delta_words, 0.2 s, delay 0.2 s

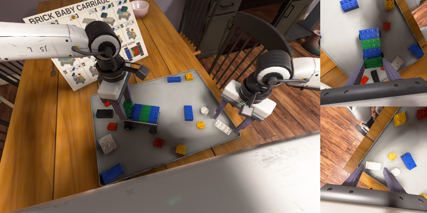R 244 480 243, 0 100 0, -74 0 68, 72. L -121 440 279, 0 100 -1, -15 -1 -99, 62. Base. Head -14 57. Camera 1291, 0 84 55, 100 0 0

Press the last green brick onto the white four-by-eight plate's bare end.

L down 2 tipaway 0 close 10 B500500500
